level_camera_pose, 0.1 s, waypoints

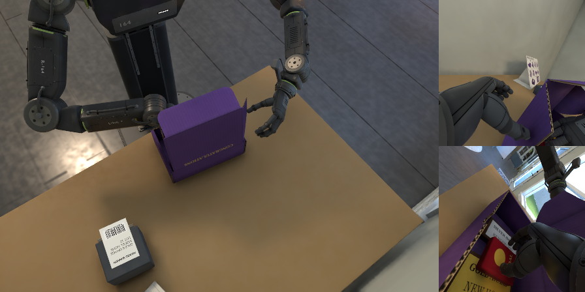R -56 988 548, 15 96 -23, 96 -9 27, 35, tips 12 16 104, 18 63 105, 3 63 105, -10 64 102, -23 65 92. L 111 872 548, -83 47 -28, -25 13 96, 70, tips 12 2 105, 18 -81 105, 3 -81 105, -10 -81 102, -23 -80 90. Base. Camera 1038, 1 88 47, 100 -1 0
R486747387515596477596491527035t500500500i500500500m500500500r500500500l500500500 L528718387417547472475513596070t500500500i500500500m500500500r500500500l500500500 B500500500

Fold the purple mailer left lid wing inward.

R486750387516596477596490527035t508498501 L517718384413548490492507599075t501504499l500499500
